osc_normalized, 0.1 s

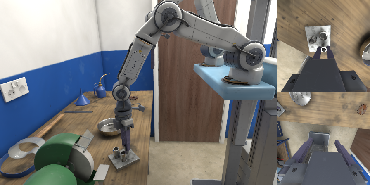R 627 -89 1221, 0 0 -100, 0 -100 0, 80. L 736 282 946, 0 0 -100, 64 -76 0, 19. Camera 603 857 1379, 11 -94 -32, -99 -10 -5

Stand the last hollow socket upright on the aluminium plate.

[0.000, 0.000, 0.000, 0.000, 0.000, 0.000, -1.00, -0.002, 0.000, -0.002, 0.000, 0.000, -0.007, 0.22]
